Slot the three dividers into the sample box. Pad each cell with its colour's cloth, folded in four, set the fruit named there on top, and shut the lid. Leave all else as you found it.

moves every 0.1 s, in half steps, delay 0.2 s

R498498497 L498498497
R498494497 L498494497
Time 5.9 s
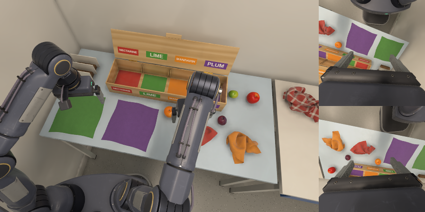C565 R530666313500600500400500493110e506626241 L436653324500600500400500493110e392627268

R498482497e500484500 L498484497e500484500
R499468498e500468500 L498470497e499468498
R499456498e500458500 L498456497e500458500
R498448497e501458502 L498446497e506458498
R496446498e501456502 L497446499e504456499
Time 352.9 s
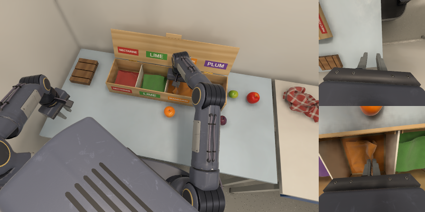C565 R525739393500600500402500519004e542645325 L401694330501600500461500408026e413596262

R486520500
R486520500
R488516501
R493512500
R497506499
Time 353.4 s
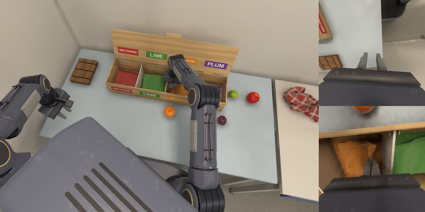C565 R521744394500600500402500519004e539650327 L401694330501600500461500408026e413596262

hold
hold
hold
R501498497500500500518
hold
hold
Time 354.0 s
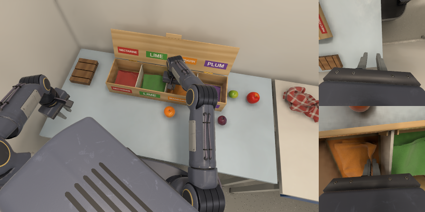C565 R520746394500600500402500519004e539650327 L401694330501600500461500408026e413596262

hold
hold
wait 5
R503484498
R503470498
R503454498
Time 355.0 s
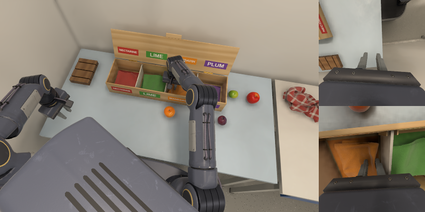C565 R520745394500600500402500519022e539650327 L401694330501600500461500408026e413597262

R503446498
R503444498
R502442496
R502444496
R504446495
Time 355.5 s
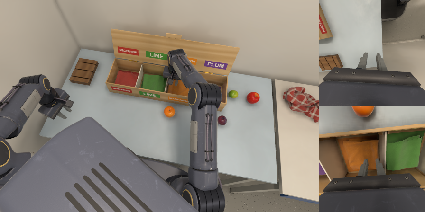C565 R521731394500600500402500519022e540642324 L401694330501600500461500408026e413596262

R509446489
R512448482
R513458479
R509468482500498500500e517478486
R507482488
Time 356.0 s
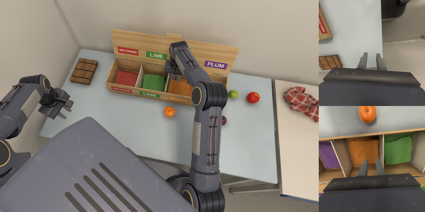C565 R522719391500600500402500519022e541635320 L401694330501600500461500408026e413596262

hold
hold
hold
R499498488500500500540
R497498481500500500540
R494498473502500499540
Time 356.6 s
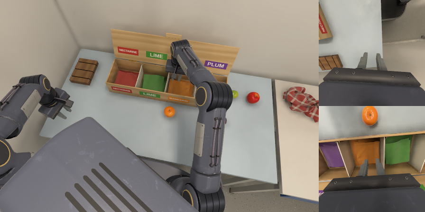C565 R523716390500600500402500519022e544631318 L401694330501600500461500408026e413596262

R494498466500500500540
R494498458500502500540
R491500455500502500540
R490502453500500500530
R490502453
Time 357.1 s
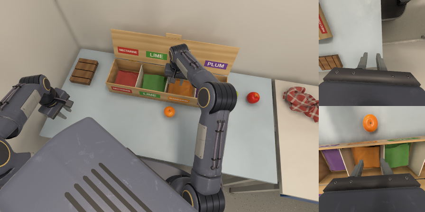C565 R522716381500600500402500519062e545624313 L401694330501600500461500408026e413596262

R491502455
R492502457
R491504458
R492506460
R494514458
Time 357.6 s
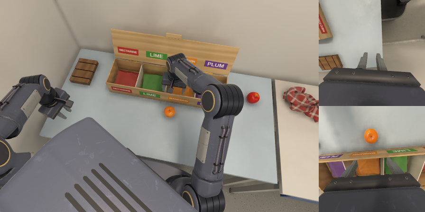C565 R519717371500600500402500519088e545619308 L401694330501600500461500408026e413596262

R494522458
R492530460
R494534466
R495538475
R498538482
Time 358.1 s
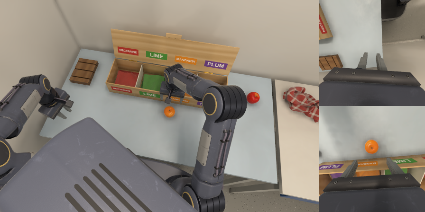C565 R516723360500600500402500519088e544616305 L401694330501600500461500408026e413596262

R498540487
R500544490
R501546494
R501546494
R499544496
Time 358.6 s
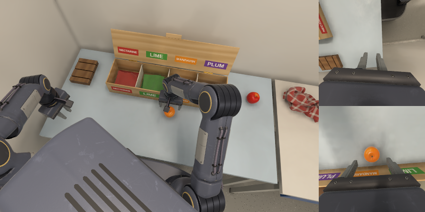C565 R516734356500600500402500519088e542620309 L401694330501600500461500408026e413596262

R501542497
R502538499
R502530499
R502522499
R501518497
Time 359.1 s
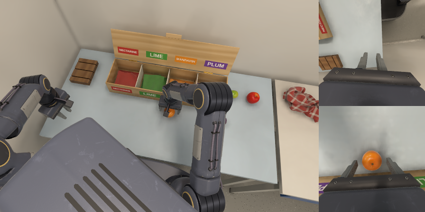C565 R516746356500600500402500519088e540626314 L401694330501600500461500408026e413596262

hold
R502502499
hold
hold
R501498497500500500497
hold
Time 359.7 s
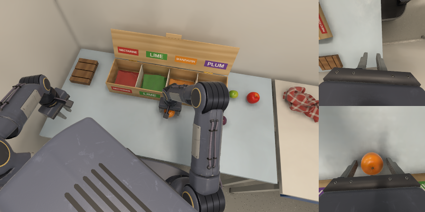C565 R516749356500600500402500519088e539628315 L401694330501600500461500408026e413596262

hold
hold
R502498499500500500497
hold
R501498497500500500497
R501500497
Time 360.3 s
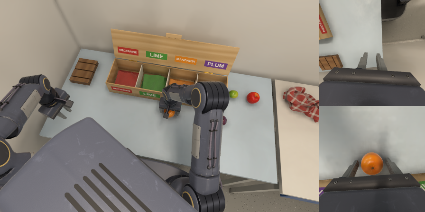C565 R516749356500600500402500519082e539627315 L401694330501600500461500408026e413596262

R501500497500500500497
hold
R502498499501500502497
hold
R502498499500500500497
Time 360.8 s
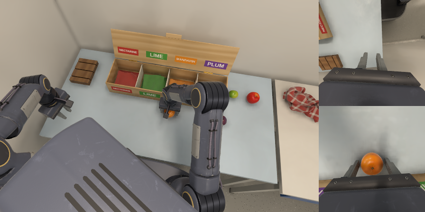C565 R516749356500600500402500519073e539628315 L401694330501600500461500408026e413596262

hold
R499500498500500500497
hold
R501498497500500500497
hold
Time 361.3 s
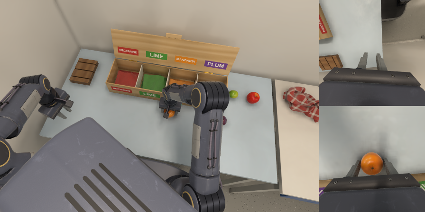C565 R516749356500600500402500519067e539628315 L401694330501600500461500408026e413596262

R502498499502500499497
hold
R502498499500500500497
hold
hold
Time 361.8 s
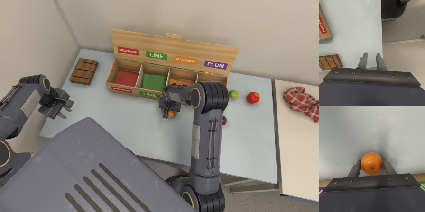C565 R516749356501600500402501519061e539627315 L401694330501600500461500408026e413596262

hold
R501492497501500502497
R501486497
R501480497
R501476497
R501470497
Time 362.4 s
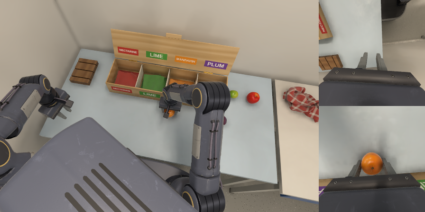C565 R516747356500600500402500519059e540626314 L401694330501600500461500408026e413596262

R502468496
R502462499
R502460499
R502456499
R503454498
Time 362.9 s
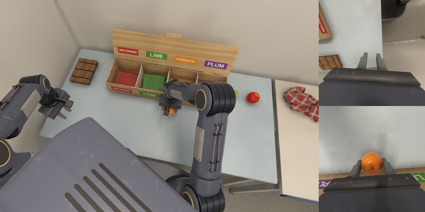C565 R516738356500600500402500519059e542621310 L401694330501600500461500408026e413596262

R504452502
R504452507
R504454507
R506460508
R509466513
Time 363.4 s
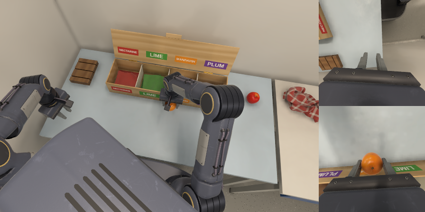C565 R516726357500600500402500519059e544615305 L401694330501600500461500408026e413596262

R512472518
R514474527
R516476530
R517480536
R518484541
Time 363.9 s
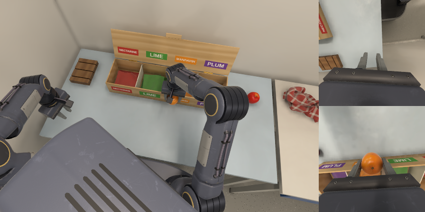C565 R519718363500600500402500519059e546615304 L401694330501600500461500408026e413596262

R519488543
R520492540
R520498540
R518502541
R519506543
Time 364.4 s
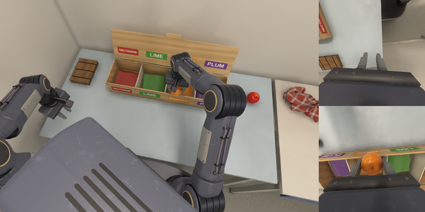C565 R524716375500600500402500519059e547621309 L401694330501600500461500408026e413596262

R518508541
R517508539
R515510536
R512512528
R511518524
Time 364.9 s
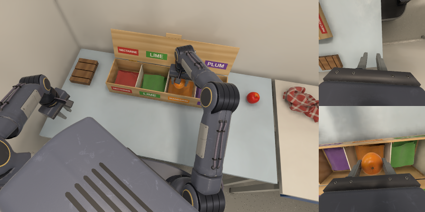C565 R528719386500600500402500519059e546629316 L401694330501600500461500408026e413596262

R509526520
R507536517
R505542511
R504544507
R504542502
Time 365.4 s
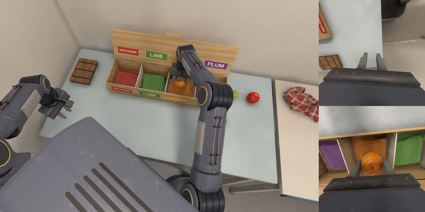C565 R530727392500600500402500519059e546637321 L401694330501600500461500408026e413596262

R503538501
R499534498e507524510
R499530498e506520508
R501526497
R503522498
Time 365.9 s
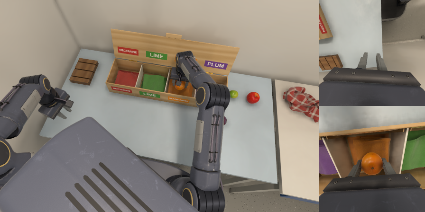C565 R530738392500600500402500519059e546643324 L401694330501600500461500408026e413596262

R503518498
R501514497
R499506498
hold
hold
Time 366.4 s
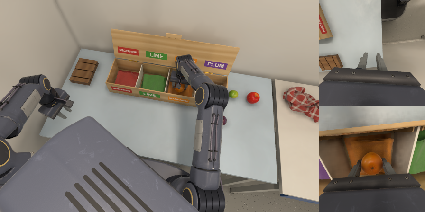C565 R530743392500600500402500519059e546646325 L401694330501600500461500408026e413596262

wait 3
R502502499
R502504499
R502506496
R502504496
R501504497
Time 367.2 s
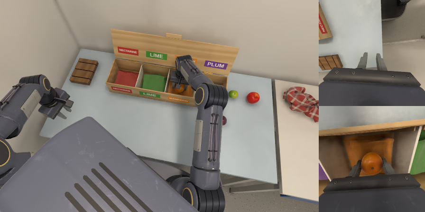C565 R530743393500600500402500519059e546647325 L401694330501600500461500408026e413596262

R502504499
R502504499
R502504499
R501504497
R501504497
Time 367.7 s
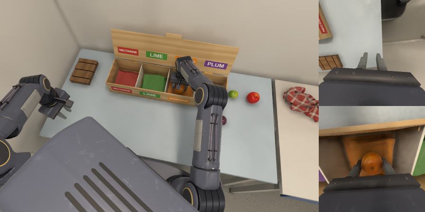C565 R531745393500600500402500519059e546648326 L401694330501600500461500408026e413596262

hold
hold
hold
hold
hold
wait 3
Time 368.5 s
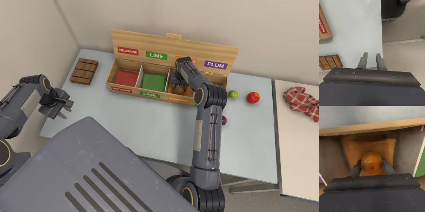C565 R531746393500600500402500519059e546648326 L401694330501600500461500408026e413596262

hold
R502500499
R502502499
R501502497
R501500497
R501500497
R502502499
hold
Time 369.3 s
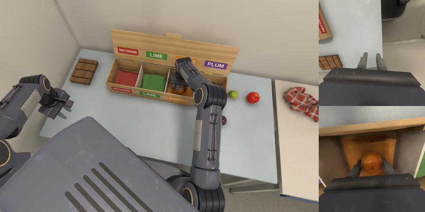C565 R531747393500600500402500519059e546649326 L401694330501600500461500408026e413596262

R501498497
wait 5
R502498499500500500517
hold
hold
hold
hold
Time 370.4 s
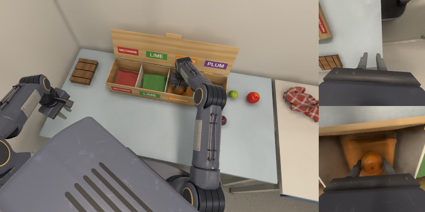C565 R531747393500600500402500519059e546649326 L401694330501600500461500408026e413596262

hold
hold
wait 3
R501482497
R501462497
R499450496
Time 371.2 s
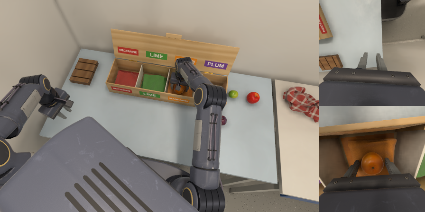C565 R531747393500600500402500519076e546648326 L401694330501600500461500408026e413596262

R499446496
R501442497
R502442496
R503444493
R506444494
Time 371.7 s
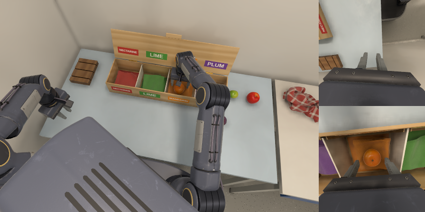C565 R531733392500600500402500519076e546640322 L401694330501600500461500408026e413596262

R506448494
R506458494
R504474495
R502490496
hold
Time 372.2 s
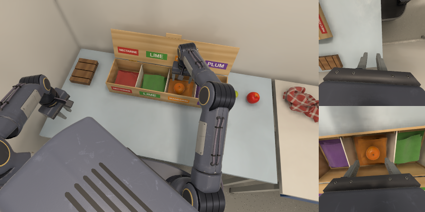C565 R532720391500600500402500519076e547634319 L401694330501600500461500408026e413596262

hold
R507496493
R514494488
R521492481
R524490479
R529488475
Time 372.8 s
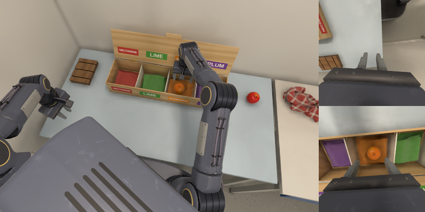C565 R533719390500600500402500519076e549632317 L401694330501600500461500408026e413596262

R531488471
R536488468
R541490465
R543494464
R543496464
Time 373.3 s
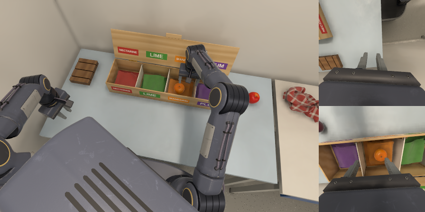C565 R541717383500600500402500519076e555625311 L401694330501600500461500408026e413596262

R542498462
R542500462
R544500461
R543498464
R544500461
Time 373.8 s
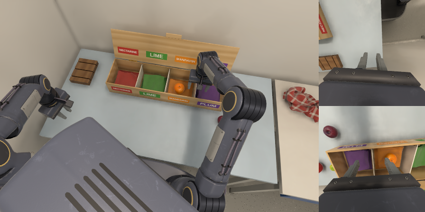C565 R553716374500600500402500519076e562619304 L401694330501600500461500408026e413596262

R544500461
R544500461
R542500462
R542502462
R540502463
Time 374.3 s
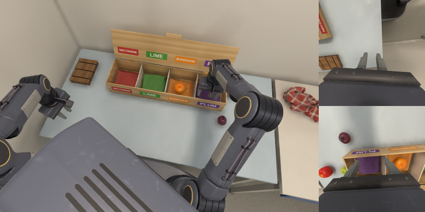C565 R564717364500600500402500519076e568615297 L401694330501600500461500408026e413596262

R540502463
R539502461
R539506461
R538512460
R537520458
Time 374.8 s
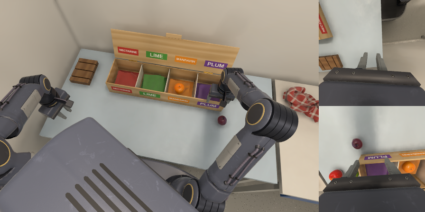C565 R575718354500600500402500519076e573613290 L401694330501600500461500408026e413596262

R536528461
R532534466
R526538470
R514542481
R509546489
